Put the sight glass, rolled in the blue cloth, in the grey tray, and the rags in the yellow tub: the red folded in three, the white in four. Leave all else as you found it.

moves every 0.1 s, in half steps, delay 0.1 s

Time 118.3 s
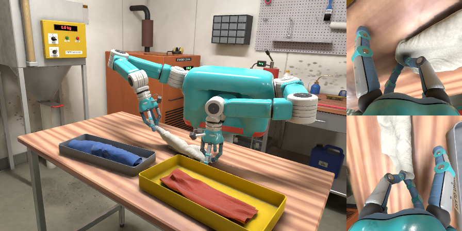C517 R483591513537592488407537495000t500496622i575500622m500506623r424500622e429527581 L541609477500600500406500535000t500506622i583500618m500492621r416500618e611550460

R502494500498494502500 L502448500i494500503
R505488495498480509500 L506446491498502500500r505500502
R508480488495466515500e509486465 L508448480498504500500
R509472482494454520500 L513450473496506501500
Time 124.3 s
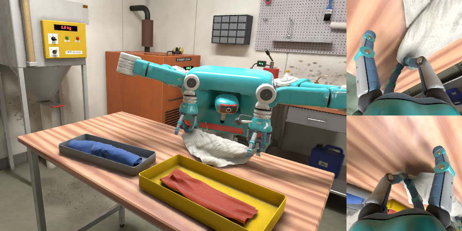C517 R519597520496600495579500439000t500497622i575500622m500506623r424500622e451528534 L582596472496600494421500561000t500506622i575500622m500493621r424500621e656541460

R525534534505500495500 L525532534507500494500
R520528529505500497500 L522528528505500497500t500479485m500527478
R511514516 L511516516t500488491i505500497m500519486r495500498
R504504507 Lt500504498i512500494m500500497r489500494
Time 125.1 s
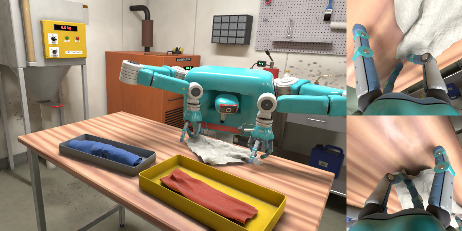C517 R524606528499600500579500439000t500497622i575500622m500506623r424500622e454535529 L588605479500600500421500561021t500518622i590500614m500484621r412500614e658546461

R502498500500498498500 Lt500501500i503500497
Lt500498500i502500498r498500499
Li502500498
Li503500497r499500500
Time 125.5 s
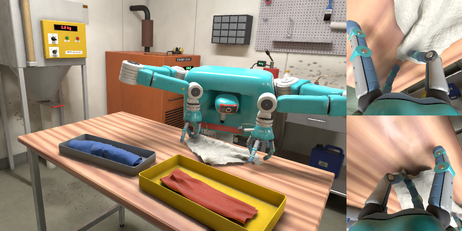C517 R525606528500600500579500439000t500497622i575500622m500506623r424500622e454535530 L588605479500600500421500561035t500525623i594500611m500476623r406500610e658545461

Lr498500499
hold
L500496500
L504482497
R500496500 L507462494
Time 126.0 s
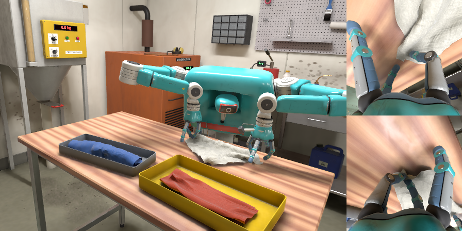C517 R525606528500600500579500439000t500497622i575500622m500506623r424500622e454535530 L588604479500600500421500561035t500524623i594500611m500476623r404500609e658545461

R503492495 L500444488
R504490489 L486434482e488460500
R505488485 L469430478500494500500
R507486482 L453432479500486500500
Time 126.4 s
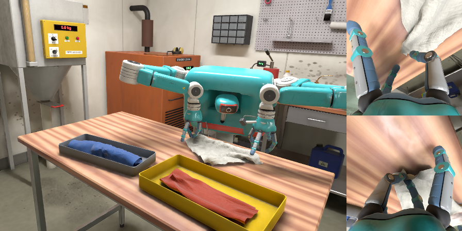C517 R525605526500600500579500439000t500497622i575500622m500506623r424500622e454535530 L588594476499600500421500561035t500524623i594500611m500476623r404500609e659539462

R506490489 L431446483498470502500
R503494495 L414462489497454505500
L405472493495444507500
L403476493495442507500
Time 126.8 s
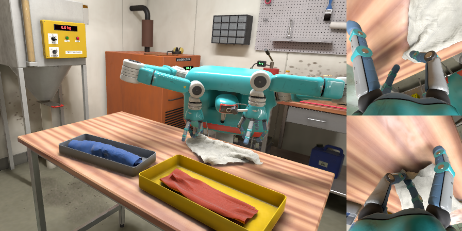C517 R526603524500600500579500439000t500497622i575500622m500506623r424500622e455534529 L573583473498600499409499543035t500524623i594500611m500476623r404500609e645534459

L407478492495442507500
L413480495495446507500
L432484497495456505500
L453488497497470505500
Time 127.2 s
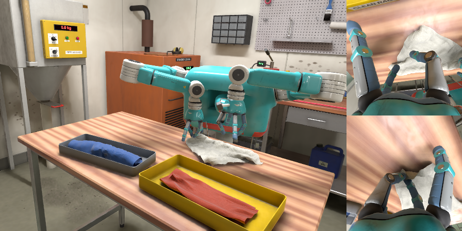C517 R526603523500600500579500439000t500497622i575500622m500506623r424500622e455534529 L553578471495600494400495502035t500524623i594500611m500476623r404500609e627531458

L475492499498484502500
hold
hold
hold
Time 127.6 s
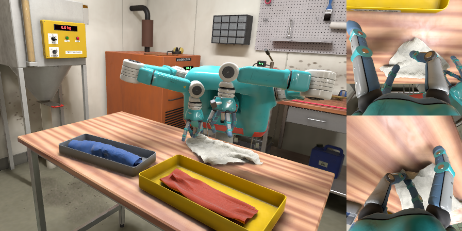C517 R526603524500600500579500439000t500497622i575500622m500506623r424500622e455534529 L547577470494599492401493487035t500524623i594500611m500476623r404500609e620530459

hold
B500500499
B497500490
B492500473
L499496506 B488500456
